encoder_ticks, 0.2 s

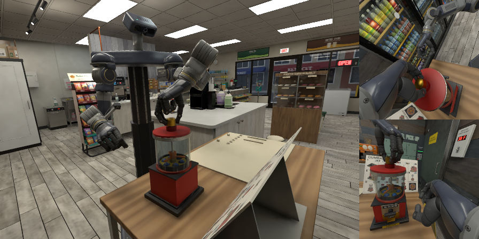R joints 56 9 -49 105 44 -52 -3, 537 -149 1086, 35 55 -76, 92 -6 38, 8, tips 17 31 106, 18 64 108, 7 43 74, -10 40 66, -21 39 59. L joints 1 85 -54 28 91 -92 -74, 612 -4 1190, -1 -1 -100, 17 98 -1, 25, tips 15 -25 124, 24 -64 125, 6 -65 125, -10 -43 56, -22 -42 51. Torso joints 748. Base. Camera 1130 -170 1314, -91 35 -22, 37 93 -4
2688,2146,1491,3241,2552,1454,2013,8,17,31,106,18,64,108,7,43,74,-10,40,66,-21,39,59,2056,3012,1439,2361,3087,1003,1205,25,15,-25,124,24,-64,125,6,-65,125,-10,-43,56,-22,-42,51,748,0,0,2048

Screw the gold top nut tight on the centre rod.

2688,2146,1491,3241,2552,1454,2013,8,18,30,106,18,64,108,7,43,74,-10,40,66,-21,40,59,2070,3002,1441,2390,3083,1016,1231,27,15,-23,124,24,-66,125,6,-67,125,-10,-44,56,-22,-42,51,748,0,0,2048
